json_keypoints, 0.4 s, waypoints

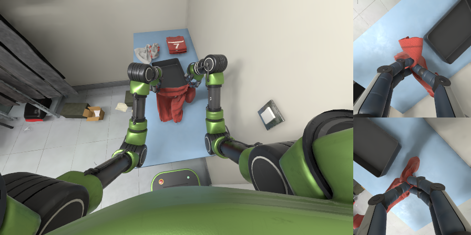R 599 -172 1087, 20 0 -98, -65 -75 -13, 0, tips 0 -12 142, 12 -1 144, -12 -1 145. L 597 28 1088, 21 1 -98, 73 -67 15, 0, tips 0 8 145, 12 -5 147, -12 -5 147. Base. Head -8 62. Camera 99 -10 1658, 46 -7 -88, -14 -99 0
{"right": {"points": [575.0, -171.8, 1204.3, 605.7, -164.3, 1088.1, 592.7, -179.3, 1085.4], "thumb": [0.0, -12.3, 142.4], "index": [11.5, -1.2, 144.0], "middle": [-11.5, -1.1, 144.8]}, "left": {"points": [572.4, 26.6, 1205.1, 604.5, 21.0, 1089.2, 590.0, 34.4, 1086.2], "thumb": [0.0, 7.8, 145.1], "index": [11.5, -4.9, 147.0], "middle": [-11.5, -4.9, 146.6]}, "base": [0.0, 0.0, 0.000], "head": [-0.141, 1.083]}

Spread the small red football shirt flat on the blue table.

{"right": {"points": [577.1, -171.3, 1205.9, 608.4, -163.8, 1089.9, 595.3, -178.6, 1087.1], "thumb": [0.0, 10.7, 129.5], "index": [11.5, -18.3, 133.8], "middle": [-11.5, -19.8, 133.7]}, "left": {"points": [573.9, 26.5, 1206.7, 606.3, 21.0, 1090.9, 591.8, 34.4, 1087.9], "thumb": [0.0, -21.8, 126.0], "index": [11.5, 19.3, 132.6], "middle": [-11.5, 18.3, 133.2]}}
